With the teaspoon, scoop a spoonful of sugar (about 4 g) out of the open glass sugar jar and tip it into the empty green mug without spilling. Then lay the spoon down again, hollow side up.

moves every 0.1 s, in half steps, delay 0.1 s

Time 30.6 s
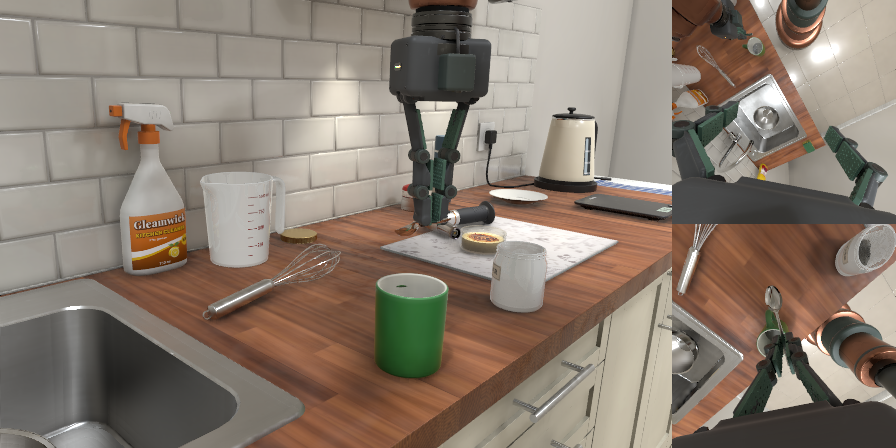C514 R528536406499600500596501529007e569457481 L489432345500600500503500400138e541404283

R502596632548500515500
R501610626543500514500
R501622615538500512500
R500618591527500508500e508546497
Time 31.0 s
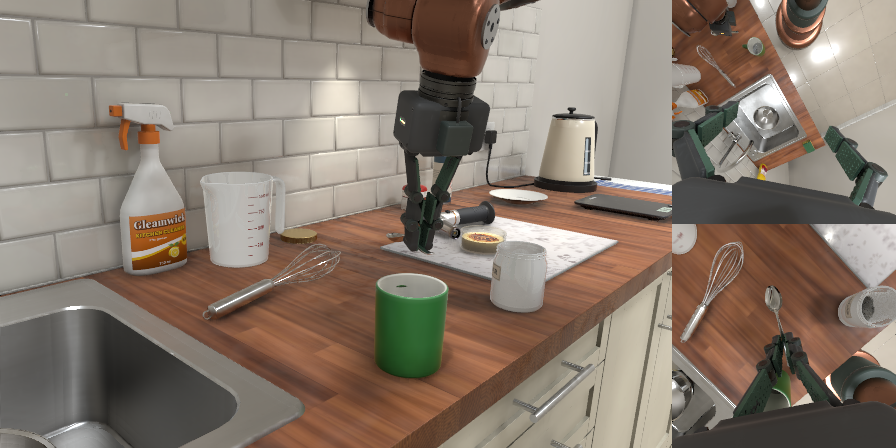C514 R529551427492596526596500529007e571460483 L489432345500600500503500400138e541404283

R500606567e508542497
R501580538e505530497
R503556521
R501534508
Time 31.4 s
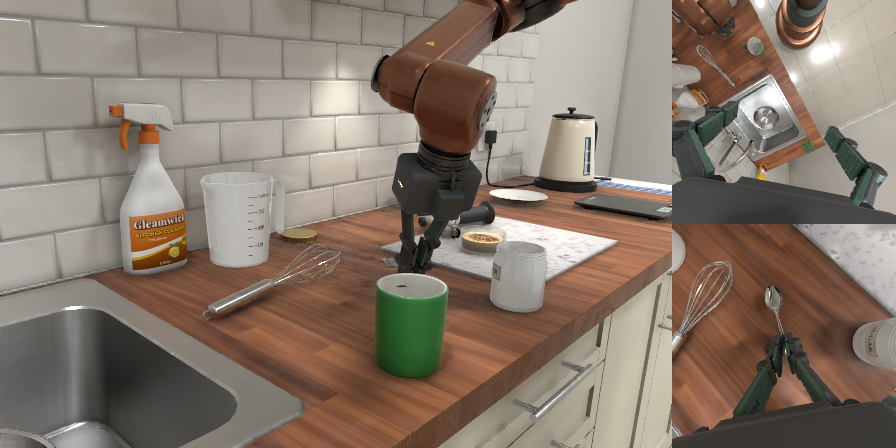C514 R529568439489592538596500529007e572466482 L489432345500600500503500400138e541404283

R503520503
hold
R501504498
hold
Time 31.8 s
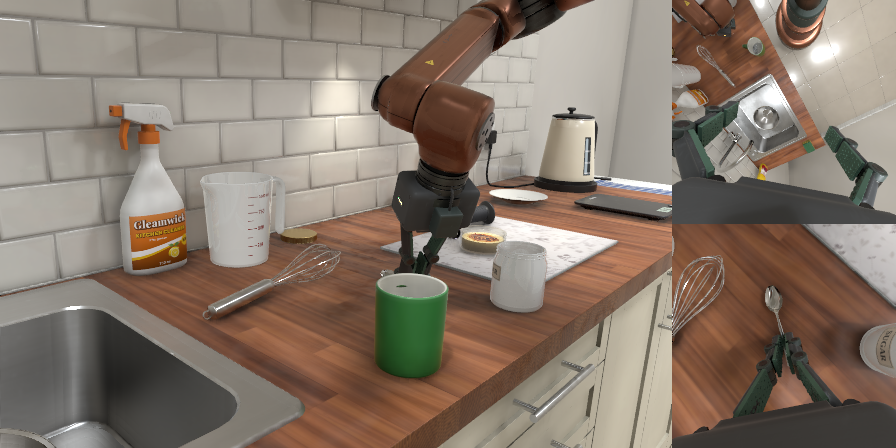C514 R529573440489592538596500529007e573469482 L489432345500600500503500400138e541404283

hold
hold
R500498500500500500517
hold
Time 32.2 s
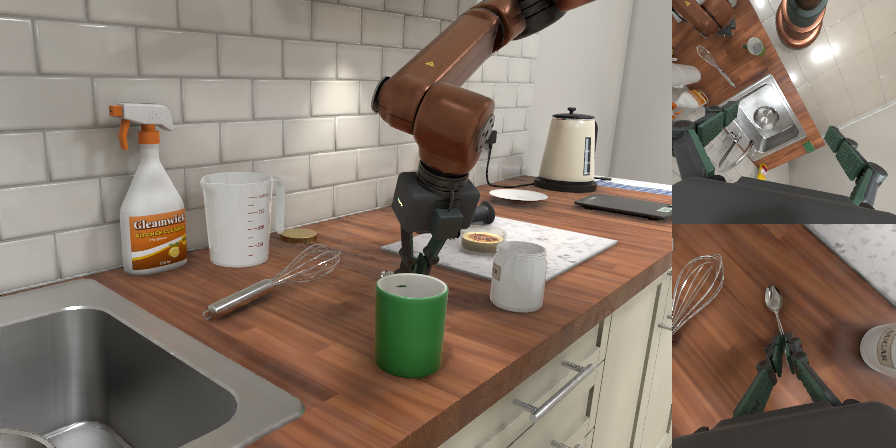C514 R529573440489592538596500529007e573469482 L489432345500600500503500400138e541404283

hold
hold
hold
hold
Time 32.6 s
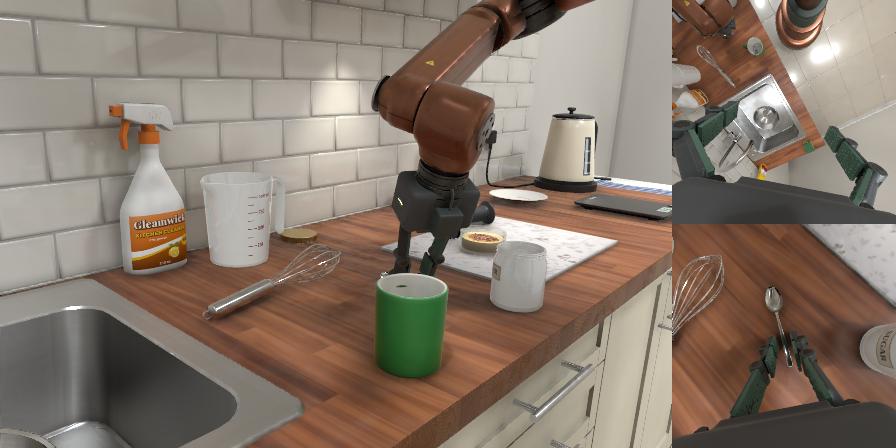C514 R529573440489592538596500529024e573468482 L490432345500600500503500400138e541404283

hold
R501494498
R501484498500500500540
R503464497500500500540
R507444495500500500540
R512424489500500500540
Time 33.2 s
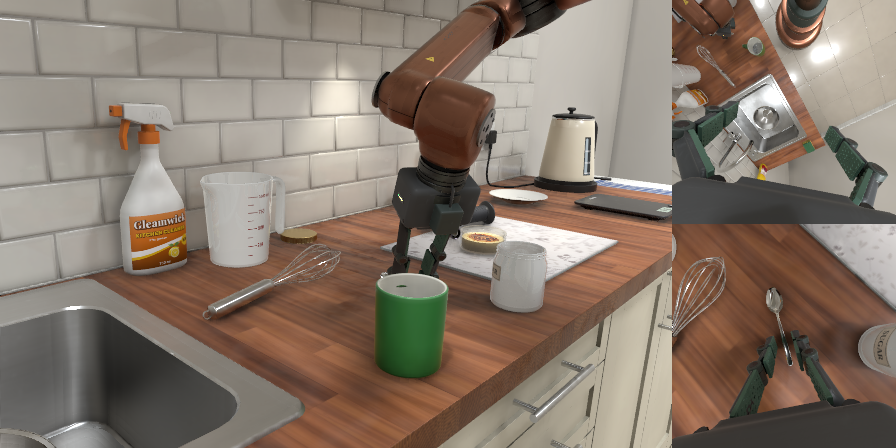C514 R529571440489592537596500529032e573467482 L489432345500600500503500400138e541404283

R520410483500500500540
R528402477
R535402472
R538414469
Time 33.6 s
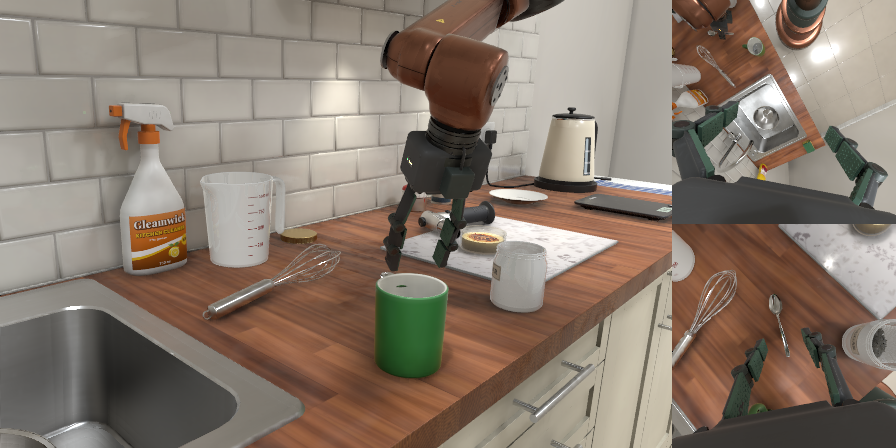C514 R531558438488592537596500529067e574461484 L489432345500600500503500400138e541404283

R536428471e494468500
R528448477e491474498
R520464483e491482495
R511480491e497492500
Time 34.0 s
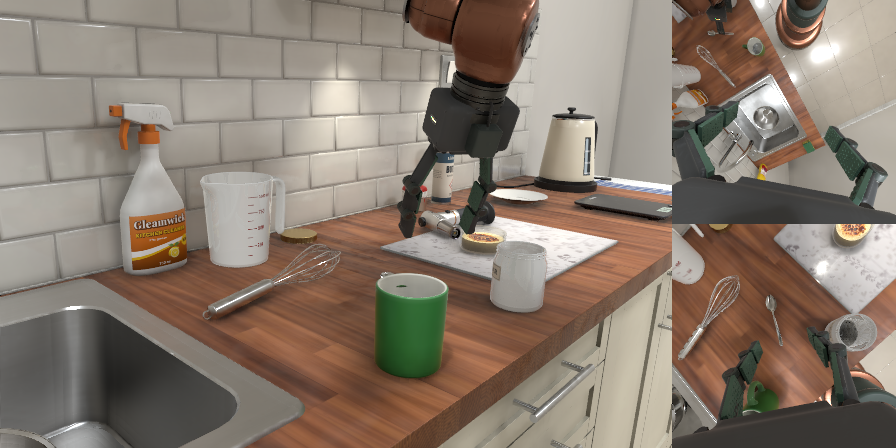C514 R537546433488592537596501529080e574455485 L490432345500600500503500400138e541404283

R507490495
hold
hold
hold
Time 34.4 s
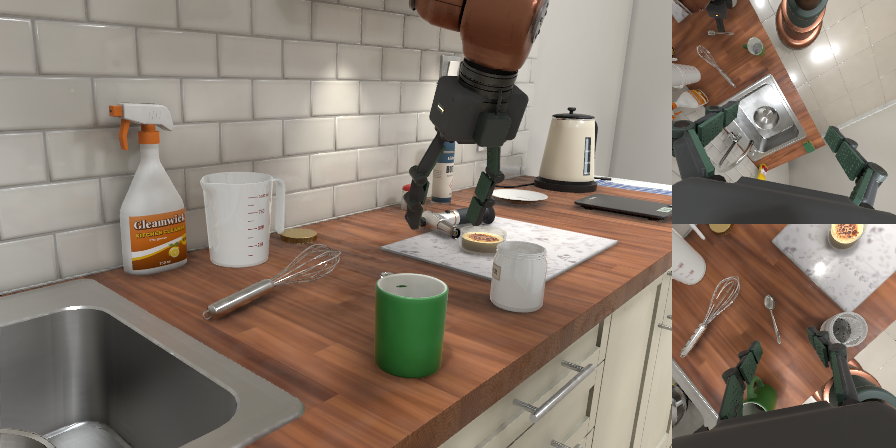C514 R538543432489592537596500529080e574454485 L489432345500600500503500400138e541404283

hold
hold
hold
hold
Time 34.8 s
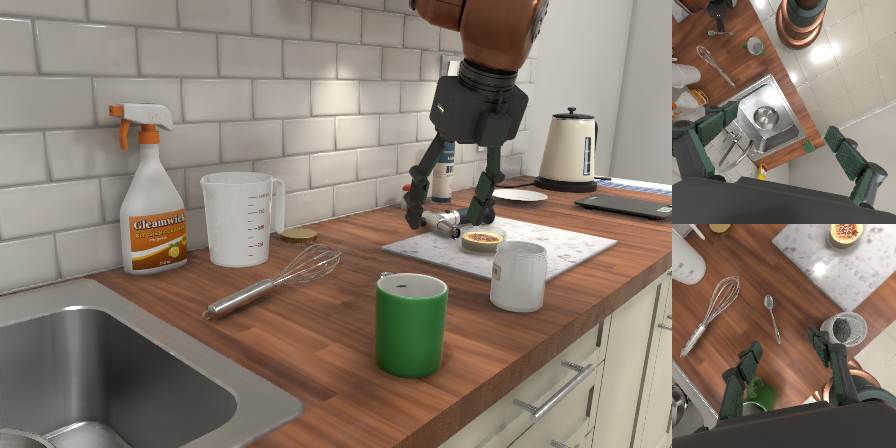C514 R538543432489592537596500529080e574454485 L489432345500600500503500400138e541404282

hold
hold
hold
hold
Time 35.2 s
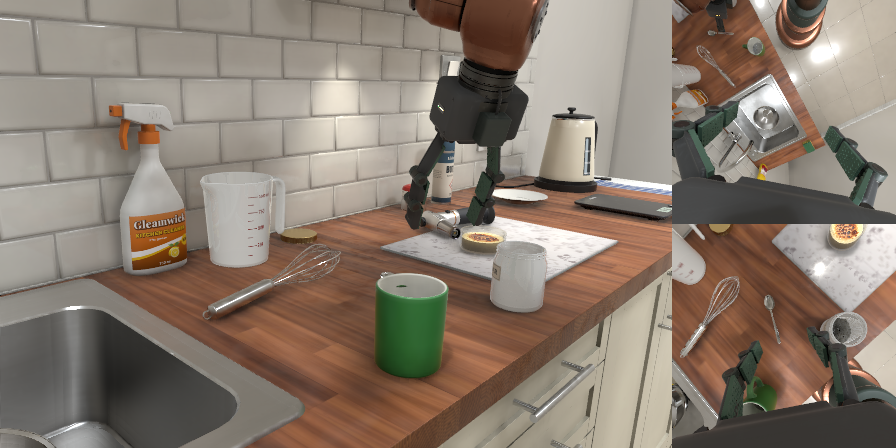C514 R538543432489592537596500529080e574454485 L489432345500600500503500400138e541404282

done
